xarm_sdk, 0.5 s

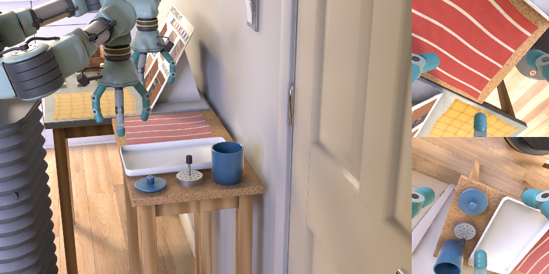R 474 -147 181, 0 0 -100, -11 99 0, 105, tips 0 -64 147, 51 30 147, -51 30 147. L 501 234 161, 0 0 -100, -25 -97 0, 104, tips 0 63 147, 51 -30 147, -51 -29 147. Base. Camera 710 -1636 732, -3 93 -37, 100 2 -1
right.set_servo_cartesian([474.2, -146.7, 181.4, -179.9, -0.1, -173.6])
right.set_gripper_position(631)
right.move_thumb(0.0, -63.7, 146.8)
right.move_index(51.2, 29.7, 146.9)
right.move_middle(-51.2, 29.7, 146.9)
left.set_servo_cartesian([501.3, 234.1, 161.4, -179.9, 0.0, -14.3])
left.set_gripper_position(625)
left.move_thumb(0.0, 63.4, 147.0)
left.move_index(50.6, -29.7, 146.9)
left.move_middle(-50.6, -29.4, 146.9)
base.move(0.0, 0.0, 0.0)

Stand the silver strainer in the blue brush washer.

right.set_servo_cartesian([476.2, -194.6, 156.5, -180.1, 0.1, -168.4])
right.set_gripper_position(404)
right.move_thumb(0.0, -48.4, 146.8)
right.move_index(32.0, 18.3, 146.9)
right.move_middle(-32.0, 18.3, 146.9)
left.set_servo_cartesian([523.4, 184.4, 168.3, -180.1, -0.2, -25.9])
left.set_gripper_position(404)
left.move_thumb(0.0, 48.4, 147.0)
left.move_index(32.3, -18.2, 146.9)
left.move_middle(-32.1, -18.2, 146.9)
